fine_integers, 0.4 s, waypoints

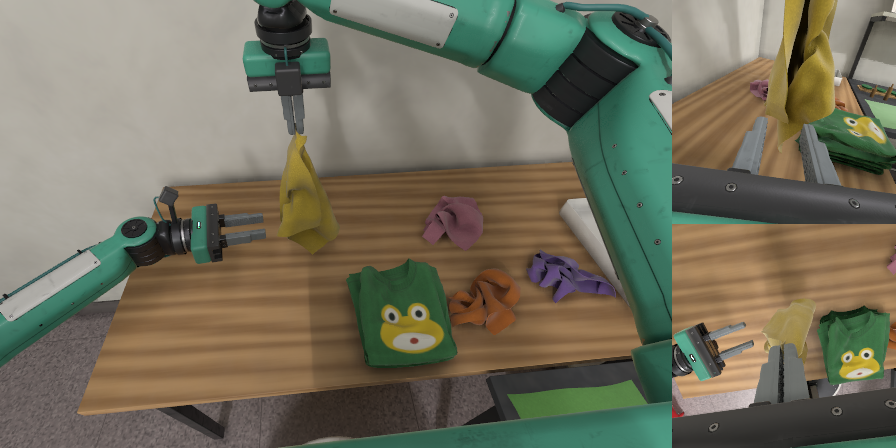R 594 13 1149, 8 -1 -100, 0 -100 1, 2. L 563 106 946, 17 -98 -10, -98 -17 0, 33. Base. Head -6 49. Camera 133 -6 1430, 65 -7 -75, -10 -100 0
59353,1326,114873,31310,49,1279,228,56321,10649,94589,14207,-11864,12766,3282,0,0,0,-981,8489

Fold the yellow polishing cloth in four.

59376,1316,114871,31310,35,1278,48,56241,10330,94496,14665,-11615,13086,3282,-2,-3,2,-986,8489
